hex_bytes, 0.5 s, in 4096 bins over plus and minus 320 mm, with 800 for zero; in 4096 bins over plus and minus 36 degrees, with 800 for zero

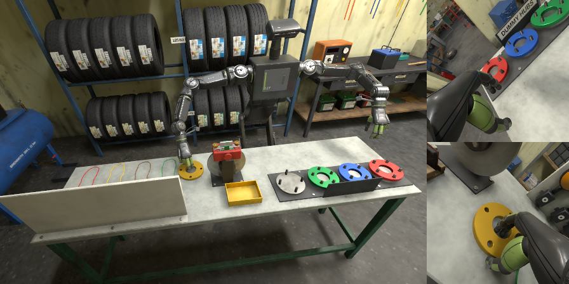R -180 806 836, 1 100 -1, 30 -1 -95, 50, tips 15 16 124, 24 81 125, 6 81 125, -10 40 66, -22 39 59. L 848 687 910, -1 100 0, 12 0 99, 60, tips 15 -9 124, 24 -84 126, 6 -84 125, -10 -40 66, -21 -39 60. Base. Camera 820, -3 62 79, 100 5 0

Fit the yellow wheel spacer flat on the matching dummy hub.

7FF8007F38008008009CC8008497FD8017C38008007C18008008008008008008008028027FE8008008005EB800800800800800800800800800800800800800800800800800800
